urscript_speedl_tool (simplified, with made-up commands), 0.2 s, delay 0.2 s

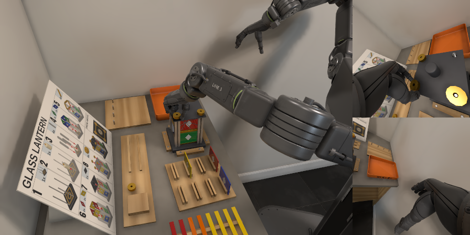R 283 445 960, 0 100 0, -85 0 53, 81, tips 13 -10 103, 18 89 104, 3 90 105, -11 90 102, -24 88 86. L -2 533 659, 0 100 0, 85 0 -52, 14, tips 12 -21 104, 13 -59 105, 6 -36 55, -8 -33 49, -18 -33 45. Base. Camera 695, -1 64 77, 100 1 0

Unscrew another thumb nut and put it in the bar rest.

right: speedl(in_tool([0.000, 0.000, 0.000, 0.00, 0.00, 0.00]), a=5)
right: rq_move(0)
right: set_thumb([0.000, 0.000, 0.000])
right: set_index([0.000, 0.000, 0.000])
right: set_middle([0.000, 0.000, 0.000])
right: set_ring([0.000, 0.000, 0.000])
right: set_little([0.000, 0.000, 0.000])
left: speedl(in_tool([-0.058, -0.057, -0.006, 0.00, 0.00, 0.00]), a=5)
left: rq_move(206)
left: set_thumb([0.000, 0.000, 0.000])
left: set_index([-0.001, 0.003, 0.005])
left: set_middle([-0.005, 0.001, 0.005])
left: set_ring([0.000, 0.000, 0.000])
left: set_little([0.000, 0.000, 0.000])
set_base([0.000, 0.000, 0.00])
